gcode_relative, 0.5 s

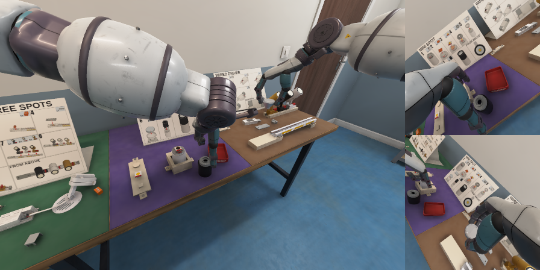R 800 -403 1035, 0 0 -100, 72 70 -1, 41, tips 21 27 153, 33 89 154, 9 89 154. L 666 -101 918, 0 0 -100, -98 -18 0, 85, tips 21 13 152, 21 -129 153, 8 -54 95. Base. Camera 262 -16 1260, 82 -15 -56, -18 -98 0

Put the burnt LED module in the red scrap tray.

T1 G91 G1 X0.0 Y0.0 Z0.0 A0.0 B0.0 C0.0 S26.7
T2 G91 G1 X26.6 Y41.9 Z13.9 A0.0 B0.0 C5.7 S62.8
T2 M100 (thumb) 0.1 -16.7 1.2
T2 M100 (index) -0.4 16.1 1.5
T2 M100 (middle) -0.1 -0.2 -1.2
